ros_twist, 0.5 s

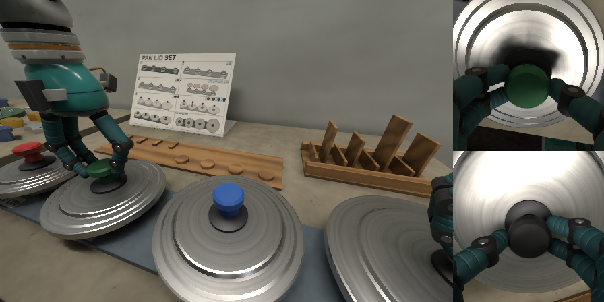R 344 -169 86, 0 0 -100, 40 92 0, 31, tips 0 -25 145, 12 24 147, -12 24 146. L 333 291 84, 1 1 -100, 18 -98 0, 32, tips 0 25 145, 12 -24 147, -12 -24 147. Base. Head 19 29. Camera 193 30 233, 83 29 -48, 33 -94 0

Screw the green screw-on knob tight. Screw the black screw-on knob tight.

right_twist: {linear: {x: -0.002, y: 0.003, z: 0.000}, angular: {x: -0.01, y: 0.00, z: -2.02}}
right_gripper: {position: 0.017}
right_thumb: {thumb_x: 0.000, thumb_y: 0.000, thumb_z: 0.000}
right_index: {index_x: 0.000, index_y: 0.000, index_z: 0.000}
right_middle: {middle_x: 0.000, middle_y: 0.000, middle_z: 0.000}
left_twist: {linear: {x: -0.001, y: 0.003, z: 0.000}, angular: {x: 0.03, y: 0.01, z: -2.02}}
left_gripper: {position: 0.017}
left_thumb: {thumb_x: 0.000, thumb_y: 0.000, thumb_z: 0.000}
left_index: {index_x: 0.000, index_y: 0.000, index_z: 0.000}
left_middle: {middle_x: 0.000, middle_y: 0.000, middle_z: 0.000}
cmd_vel: {linear: {x: 0.000, y: 0.000}, angular: {z: 0.000}}
head: {pan: 0.00, tilt: 0.00}
